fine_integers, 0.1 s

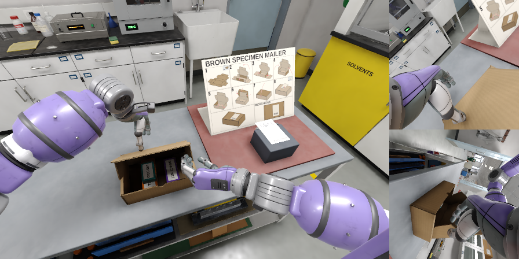R 419 -114 124, 95 8 -31, -8 100 2, 17, tips 15 32 124, 21 63 125, 4 64 125, -13 74 121. L 555 25 126, -24 6 -97, -94 26 25, 72, tips 15 -3 124, 21 -90 126, 4 -91 125, -12 -91 121. Base. Head -17 46. Camera 145 -24 560, 67 -21 -72, -30 -96 0
41944,-11386,12385,-677,18876,713,1657,1503,3195,12368,2107,6325,12486,435,6378,12484,-1272,7366,12106,55549,2513,12575,18056,-23640,-2918,7226,1530,-328,12407,2122,-9035,12555,445,-9073,12503,-1249,-9096,12140,0,0,0,-3007,8002

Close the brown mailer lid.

40650,-11574,12811,-667,18848,699,2238,1505,2841,12440,2110,6552,12494,435,6588,12487,-1272,7095,12106,55371,2565,12479,18069,-23659,-2898,7261,1432,-315,12506,2117,-9018,12546,448,-9090,12505,-1246,-9112,12140,-4,0,0,-2997,8001
